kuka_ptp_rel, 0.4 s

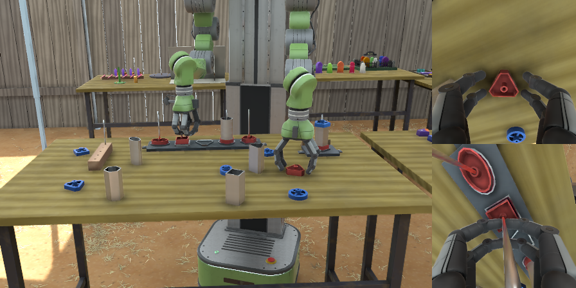R joints -7 -43 72 73 139 124 -26, 393 -151 46, 3 4 -100, -99 17 -2, 0, tips 19 -8 130, 18 7 131, -18 7 130, -18 -6 131. L joints 8 3 42 55 43 -123 -59, 538 258 22, 0 0 -100, 7 100 0, 64, tips 18 40 147, 18 -40 147, -18 -40 146, -18 40 147. Torso joints 776. Base. Camera 1731 385 478, -91 -29 -31, -30 95 -2

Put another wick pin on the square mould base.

R: PTP_REL {A1 -0.03, A2 -0.12, A3 0.05, A4 0.11, A5 -0.03, A6 0.06, A7 0.00}
R: GRIP(0.4)
R: SET_index({index_x 0.0, index_y 1.2, index_z 0.2})
R: SET_middle({middle_x 0.0, middle_y 1.4, middle_z 0.6})
R: SET_ring({ring_x 0.0, ring_y -1.4, ring_z 0.6})
L: GRIP(57.9)
L: SET_thumb({thumb_x 0.0, thumb_y -5.0, thumb_z -0.1})
L: SET_index({index_x 0.0, index_y 5.4, index_z 0.2})
L: SET_middle({middle_x 0.0, middle_y 5.3, middle_z 1.2})
L: SET_ring({ring_x 0.0, ring_y -5.6, ring_z 0.5})
